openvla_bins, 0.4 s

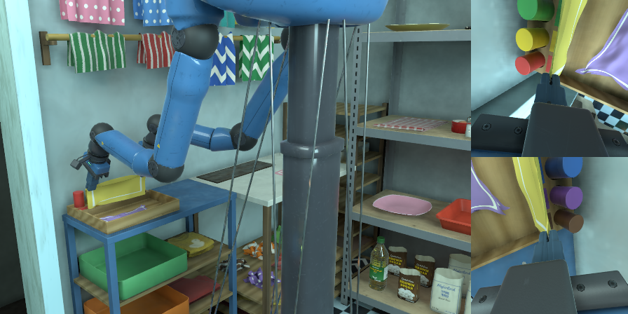R -352 60 1705, -33 78 52, -65 -59 47, 2. L -501 101 1551, -33 78 53, 65 60 -47, 2. Base. Camera 1323, -1 -97 -24

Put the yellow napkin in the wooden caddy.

131 141 130 128 128 128 0 131 141 130 128 128 128 14 128 128 128
